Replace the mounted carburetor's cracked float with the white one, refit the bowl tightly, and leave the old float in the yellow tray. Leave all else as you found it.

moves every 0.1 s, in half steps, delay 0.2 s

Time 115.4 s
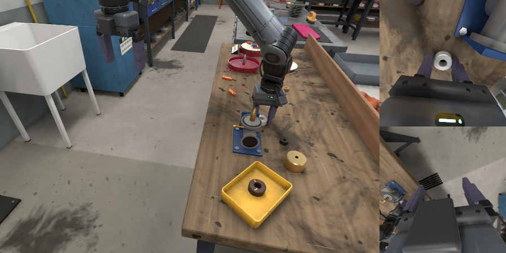C539 R457559395500600500410500543094e439523481 L568618409500600500401500511041e510498411

hold
L500492500
L499478499499500499500
L497456497499514499500
L499434499500540500500
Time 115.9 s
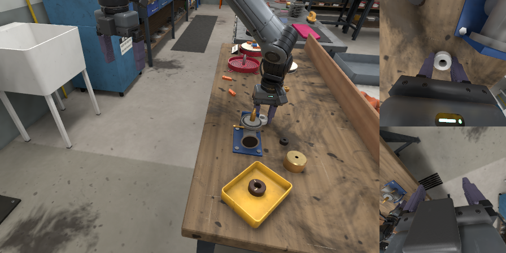C539 R457559395500600500410500543094e439523481 L568616409500600500401500511041e510498411

L497418494501564501500
L492410488501580501500
L484410480500586500500e466464502
L475416468500588500500e472440480
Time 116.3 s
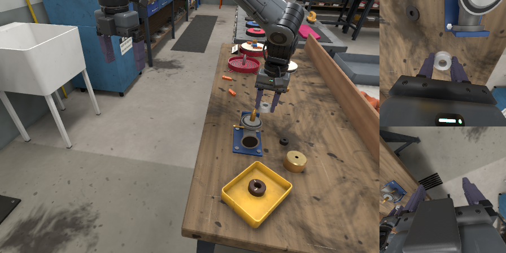C539 R457559395500600500410500543094e439523481 L567598407500600499415500553041e501493414

L469432453503588500500e479432473
L462454442503582500500e482434476
L462476445500568500500e489442480
L471492458500548500500e493466490
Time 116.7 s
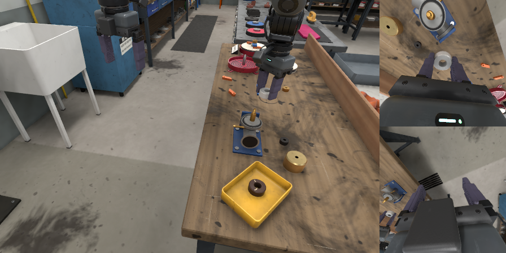C539 R457559395500600500410500543094e439523481 L560583398500600500465500594041e495479409

L484498477500528500500e496488498
Le497496500
L499500499500502500500
hold
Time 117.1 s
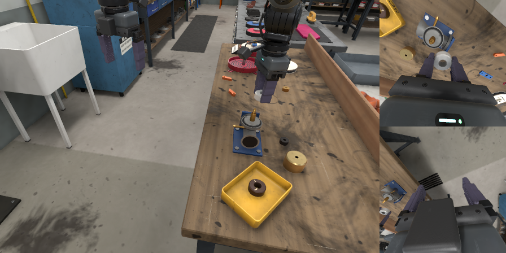C539 R457559395500600500410500543094e439523481 L556582392500600500489500599041e494474408

hold
L492500488
L482502476
L475502463
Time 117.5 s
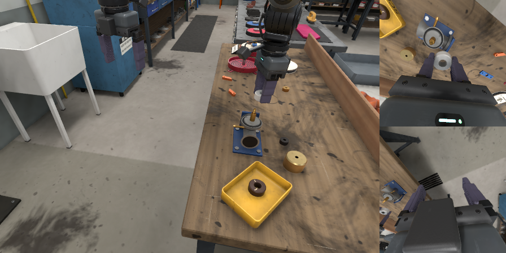C539 R457559395500600500410500543094e439523481 L555582391500600500489500599041e494474408

L473506460
L480522470
L489538486
L496546496
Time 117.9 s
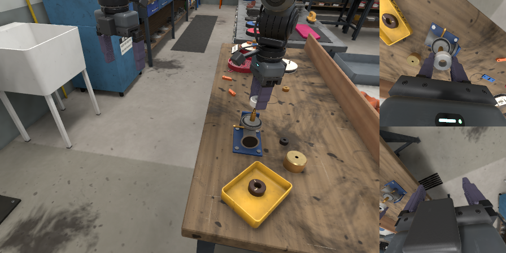C539 R457559395500600500410500543094e439523481 L550584383500600500489500599041e494474408

L499546499
L500536500
L500524500
L500512500
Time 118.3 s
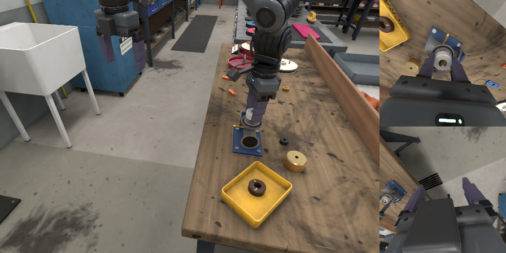C539 R457559395500600500410500543094e439523481 L549594382500600500489500599041e496479408

hold
hold
L500500500
hold
hold
hold
L500500500500500500537
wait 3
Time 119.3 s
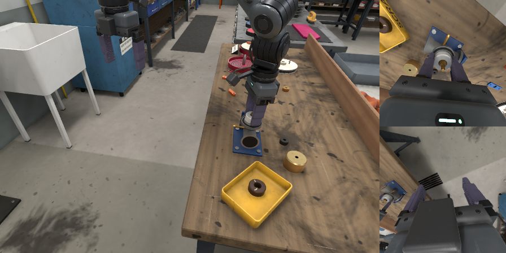C539 R457559395500600500410500543094e439523481 L549595382500600500489500599041e497480409

hold
hold
hold
hold
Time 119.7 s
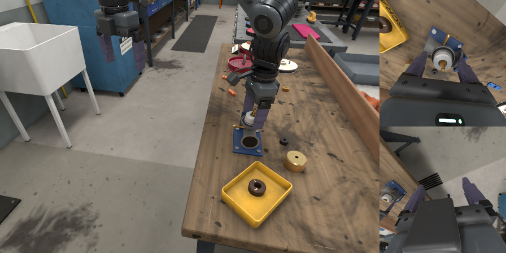C539 R457559395500600500410500543094e439523481 L549595382500600500489500599078e497480409

L500494500
L500482500
L500466500
L500450500
L507446493500498500500
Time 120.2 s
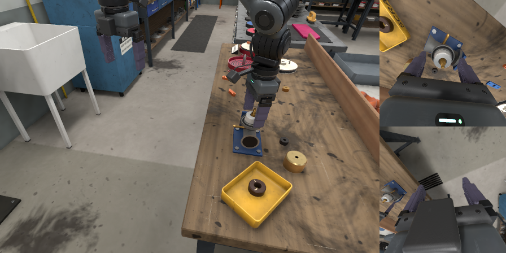C539 R457559395500600500410500543094e439523481 L549592382500600500489500599078e496479409

L523460481500496500500
L542478466500492500500
L561492451500488500500
L574502438500484500500e579502447
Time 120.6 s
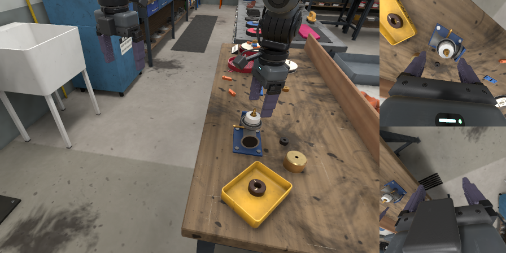C539 R457559395500600500410500543094e439523481 L553583380500600500486500599078e495474407

L578516434500482500500
L572532437500482500500
L564554448500484500500
L549570459500486500500
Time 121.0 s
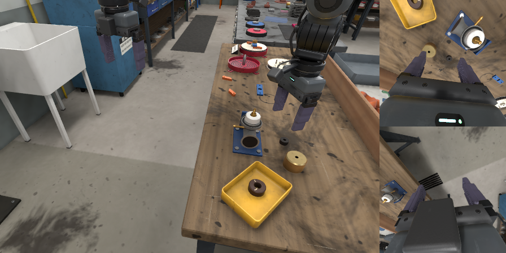C539 R458559395500600500410500543094e439523481 L569585366500600500474500597078e511475397

L530578474499490499500
L513572488497494500500
L502556496
L499534499
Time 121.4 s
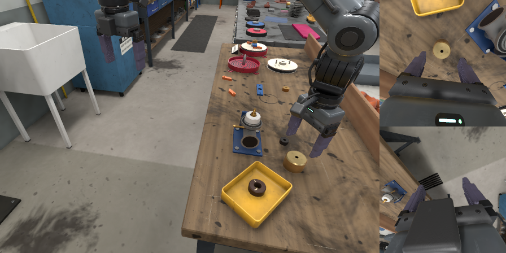C539 R457559395500600500410500543094e439523481 L578602358500600500465500594078e533487394

L497516500
hold
hold
L500510500
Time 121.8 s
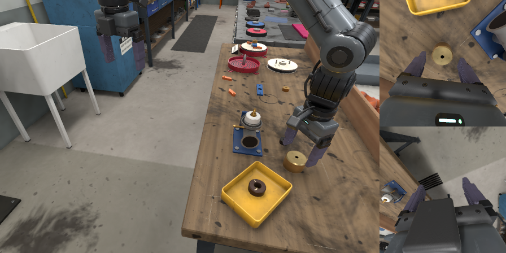C539 R457559395500600500410500543094e439523481 L578607358500600500465500594078e535489395

L499522499
L500532500
L500536500
L500530500
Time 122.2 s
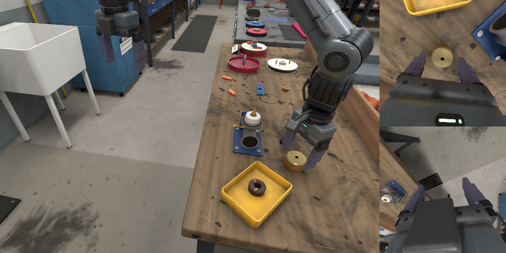C539 R457559395500600500410500543094e439523481 L578611358500600500465500594078e538492396

L499520499e514520512
L499510499
hold
hold
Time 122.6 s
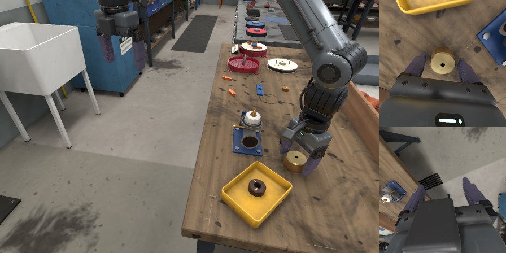C539 R457559395500600500410500543094e439523481 L578616358500600500465500594078e541496399

hold
L500500500500500500472
hold
hold
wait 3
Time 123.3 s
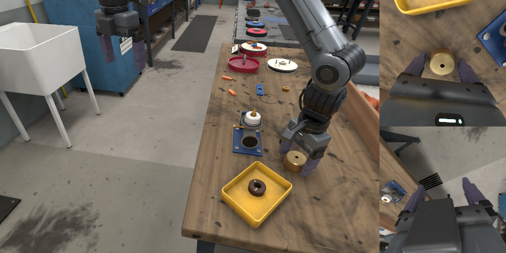C539 R457559395500600500410500543094e439523481 L578616358500600500465500594074e541496399

hold
hold
L500492500500500500493
L500478500500500500504
L500456500500502500500
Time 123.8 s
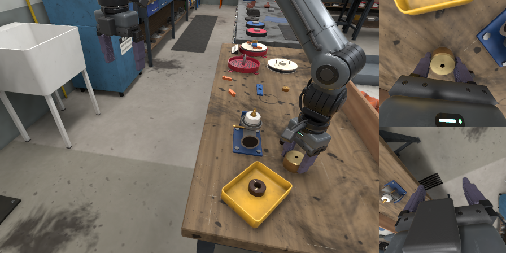C539 R457559395500600500410500543094e439523481 L578616358500600500465500594056e540496398

L499432501500508500500
L490414507501512499500
L483406514501514499500
L471408525501516501500
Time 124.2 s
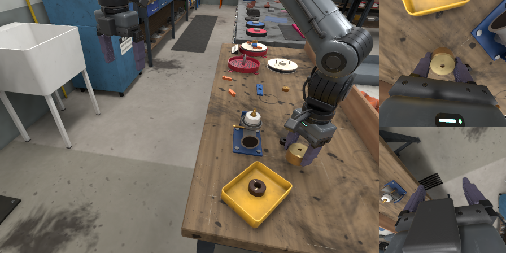C539 R457559395500600500410500543094e439523481 L578606358500600499467501595056e534491396

L458416537501518501500e422456508
L447436545501516499500e418460518
L439460552501514499500e421478531
L446480548503512500500e437490532
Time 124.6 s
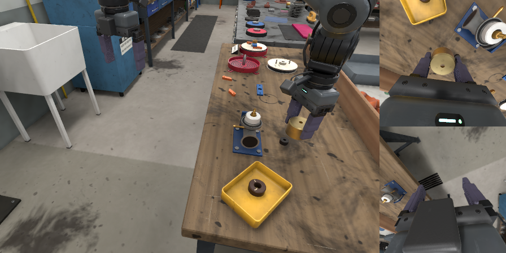C539 R458559395500600500410500543094e439523481 L570584364500600499480501598056e512479398

L462494536503510500500e460496524
L480500519
L491502508500502500500
hold
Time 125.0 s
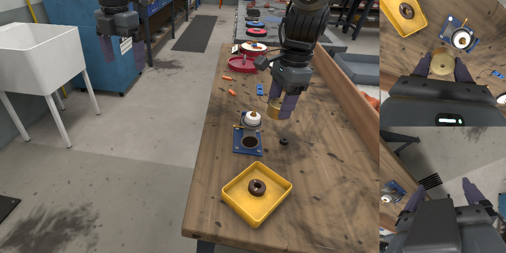C539 R457559395500600500410500543094e439523481 L560580373500600500489500599056e501477403

hold
hold
L491500508
L480500516
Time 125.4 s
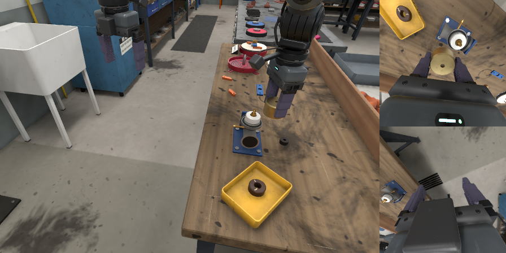C539 R457559395500600500410500543094e439523481 L559580374500600500489500599056e501478404

L470500523
L465500527
L467506529e471482516
L471514525e481478507
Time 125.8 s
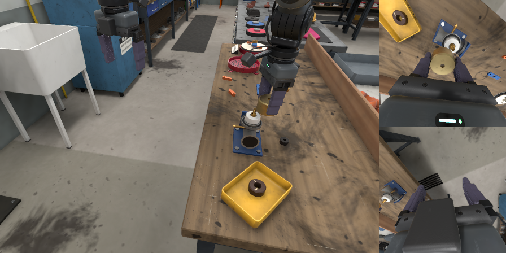C539 R457559395500600500410500543094e439523481 L553580379500600500489500599056e495477408

L483528514e496500504
L493538507e506518503
L500538503
L500530500
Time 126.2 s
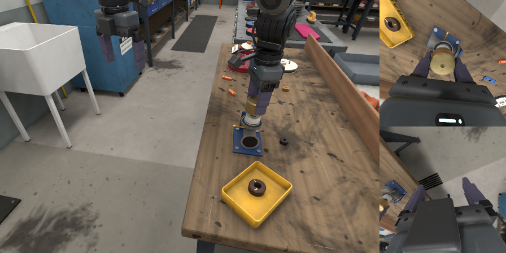C539 R457559395500600500410500543094e439523481 L549586383500600500489500599056e493476409

L500516500
hold
hold
hold
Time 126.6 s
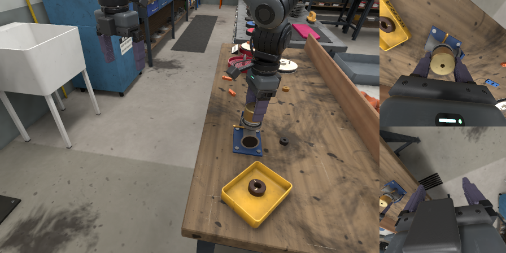C539 R457559395500600500410500543094e439523481 L549591383500600500489500599056e494479410

L500502500
L500504500
L500508500
L501510499
L500510500
L500510500
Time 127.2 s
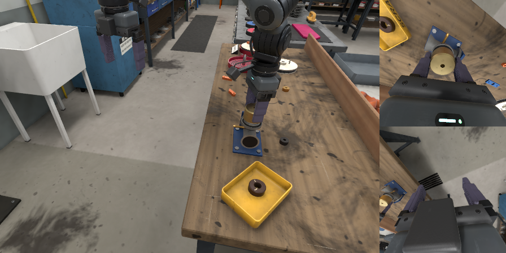C539 R457559395500600500410500543094e439523481 L549592382500600500489500599056e495480410

L500510500
L500510500
L500512500
L500508500
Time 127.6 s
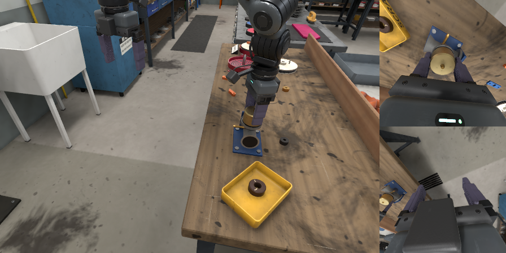C539 R457559395500600500410500543094e439523481 L549594382500600500489500599056e496481410

L500500500
hold
L500500500
hold
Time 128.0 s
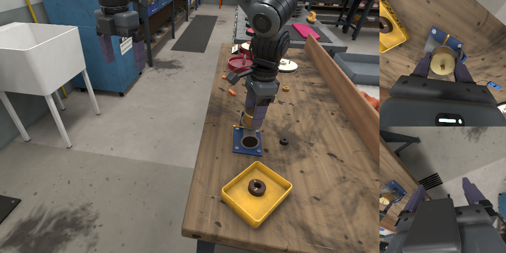C539 R457559395500600500410500543094e439523481 L549595382500600500489500599056e496481410

hold
hold
L500500500500500500512
hold
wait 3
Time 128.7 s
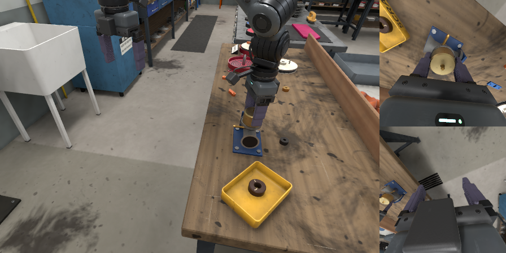C539 R457559395500600500410500543094e439523481 L549595382500600500489500599066e496481410

hold
L500492500
L500478500
L501462499
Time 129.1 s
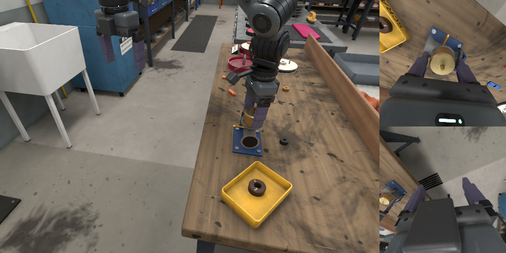C539 R457559395500600500410500543094e439523481 L549594383500600500489500599068e495481410

L503448500
L511450500500484500500e502450476
L524468499500452500500e522448460
L534482498501426501500e534466460
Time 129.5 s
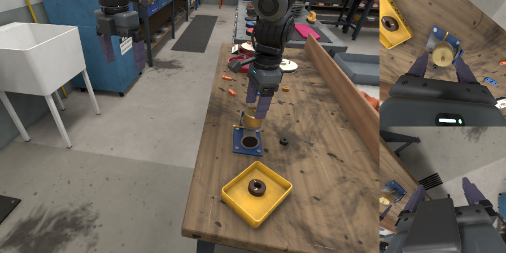C539 R457559395500600500410500543094e439523481 L550585383500600500488500599068e493477410

L538494502501414501500e538480464
L540500501500410500500e536490471
L541500500500410500500e537492473
L540502501500410500500e542490471
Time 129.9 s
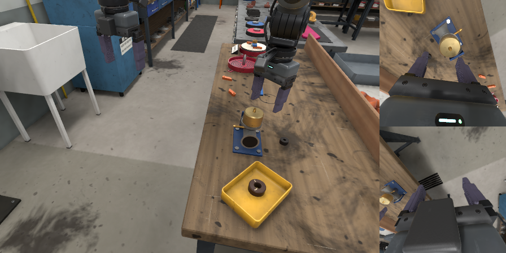C539 R457559395500600500410500543094e439523481 L557582382500600500436500577068e500469401

L538506500500410500500e546486470
L537508498500410500500
L537512498500410500500e542500480
L535518499500408500500e533522491
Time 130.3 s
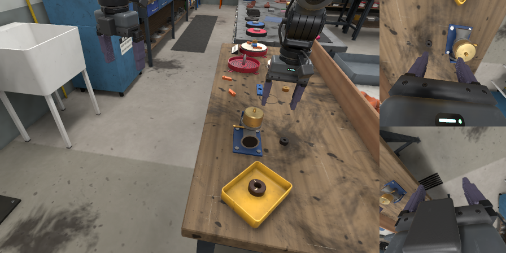C539 R457559395500600500410500543094e439523481 L566583382499600500402500518068e509466395

L532524502500408500500e530524494
L528528501500410500500e528524495
L524530499500410500500e523532501
L520532500500410500500e518536505
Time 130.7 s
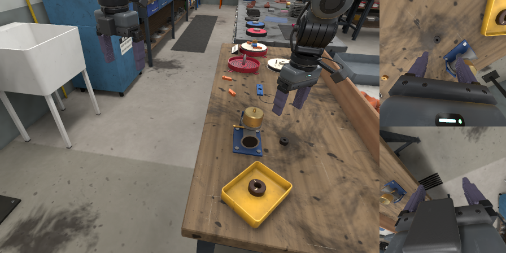C539 R457559395500600500410500543094e439523481 L574587382500600500414500450068e517469392

L517536500500410500500e514540509
L513538499500412500500e510542513
L508538500500416500500e508542514
L508544500500434500500e511542514
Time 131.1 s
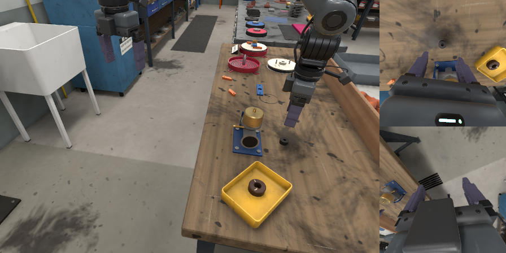C539 R457559395500600500410500543094e439523481 L578595382500600500465500406068e522476393

L508558500500468500500e517546517
L506560500500492500500e514552523
L500548500e508544523
L499532501
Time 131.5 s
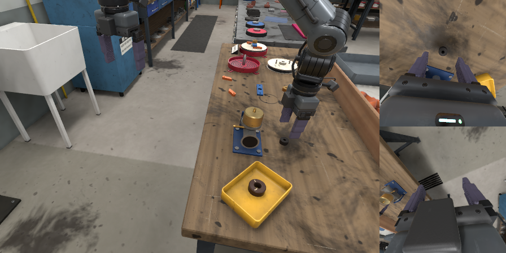C539 R457559395500600500410500543094e439523481 L580608382500600500503500400068e526489397

hold
L501502499
hold
hold
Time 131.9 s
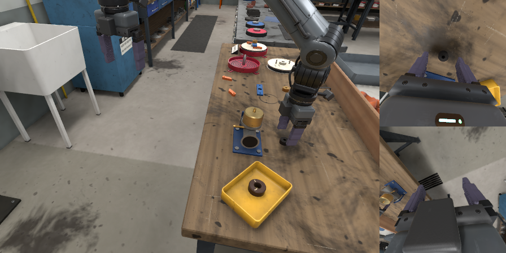C539 R457559395500600500410500543094e439523481 L580612382499600500503500400068e527493399

L500512500500500500478
L501526499
L503528500
L501522499e505522514
L501514499
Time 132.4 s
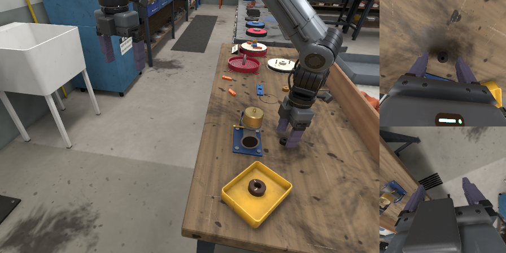C539 R457559395500600500410500543094e439523481 L580616382499600500503500400054e529495400

hold
hold
hold
L499500501500500500460
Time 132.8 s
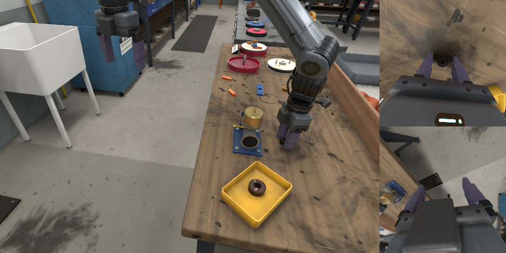C539 R457559395500600500410500543094e439523481 L580618382499600500503500400046e529497402

L500500500500500500460
L500500500500500500460
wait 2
L500500500500500500468
hold
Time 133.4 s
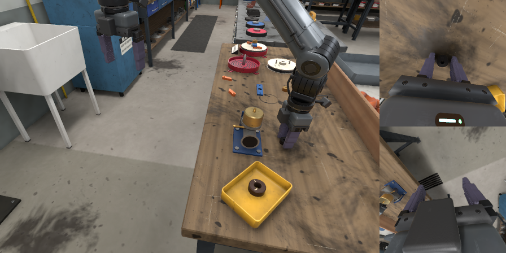C539 R457559395500600500410500543094e439523481 L580618382499600500503500400032e529497402

hold
L500498500
L500486500
L500470500
L499448499500498500500
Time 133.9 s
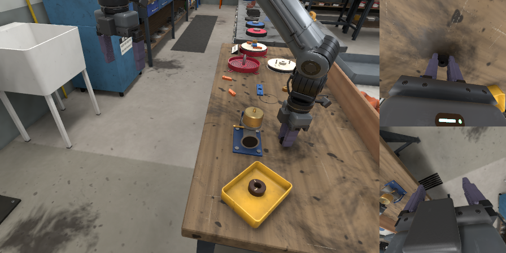C539 R457559395500600500410500543094e439523481 L580618382499600500503500400025e529497402

L496428498500496500500
L490412498500494500500
L482406501501492501500
L467408501503490500500
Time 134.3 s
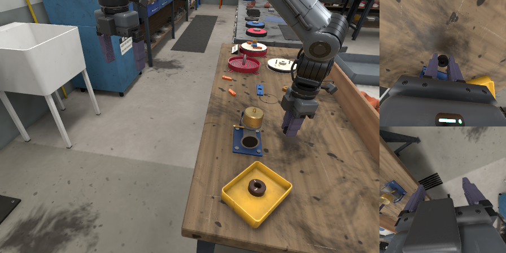C539 R457559395500600500410500543094e439523481 L579602382500600499506499400025e521488398

L452420502501492499500
L431446503500492500500
L416470502500492500500
L414488502500492500500
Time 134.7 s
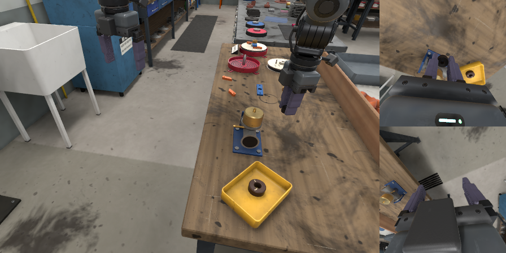C539 R457559395500600500410500543094e439523481 L571585382500600500512500401025e512477397

L421498501500494500500
L441500501501496501500
L463500502501496501500
L483500500
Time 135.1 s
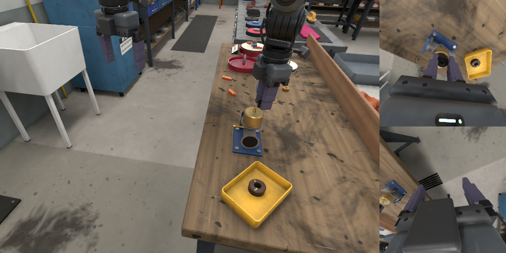C539 R457559395500600500410500543094e439523481 L553583382500600500517500401025e498470403

L494500500
hold
hold
L501502499
L504502499
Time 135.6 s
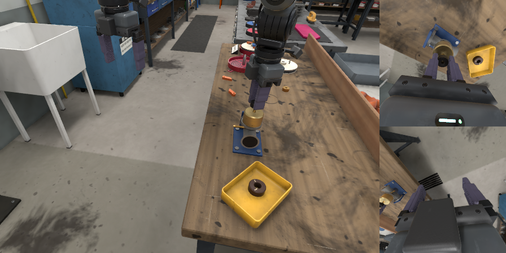C539 R457559395500600500410500543094e439523481 L549583383499600500519500402025e495469405

L504504502500500497500
L501508501
L500512500
L501512499
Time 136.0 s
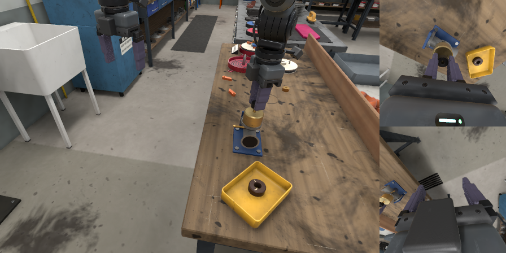C539 R457559395500600500410500543094e439523481 L550584383501600500519500402025e495470405

L500510500
L499510501
L500510500
L500508500
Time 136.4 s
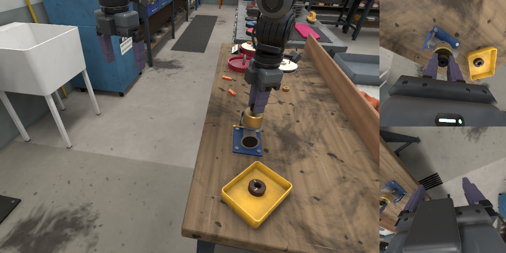C539 R457559395500600500410500543094e439523481 L550586383501600500519500402025e495471405

L500500500
hold
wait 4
L500500500500516500500
L500500500500534500500
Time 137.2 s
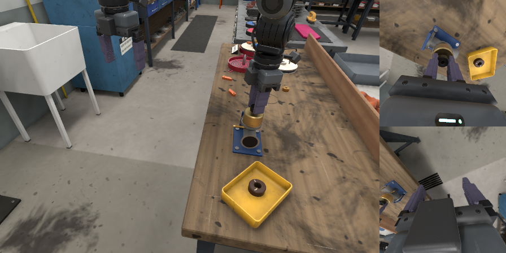C539 R457559395500600500410500543094e439523481 L550586383501600500519500402025e496471405

L500500500500552500500
L500500500500568500500
L500500500500584500500
L501500501500596500500e498512507
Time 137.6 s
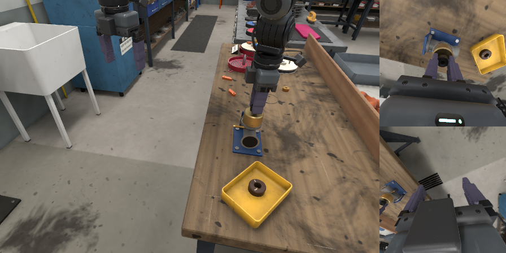C539 R457559395500600500410500543094e439523481 L550587382501600500488500401025e495473407

L500500503500600500500e500500500
L500500503501602499500e501498499
L501500504501602499500e500504503
L501500504501602499500e501504501
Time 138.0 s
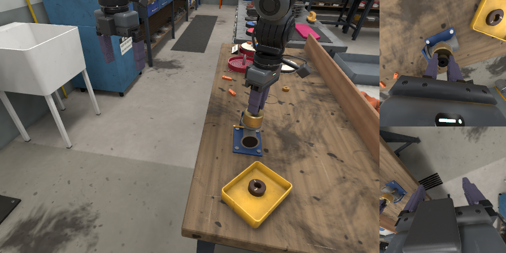C539 R457559395500600500410500543094e439523481 L550587382500600499424500435025e494476409

L501500504501602499500e503500497
L504500504501602499500e500502500
L504500504501602499500e503498497
L504500504501602499500e500504503
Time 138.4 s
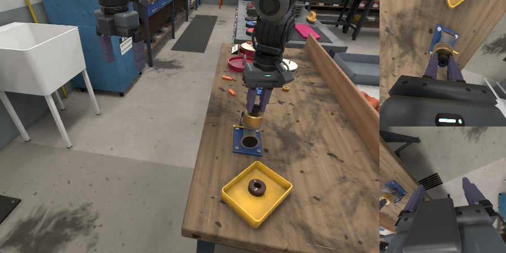C539 R457559395500600500410500543094e439523481 L549587382500600499401500517025e494477409

L504500504501602499500e500500500
L506500503501602499500e500502500
L506500503501602499500e500500500
L506500503500602497500e501498499
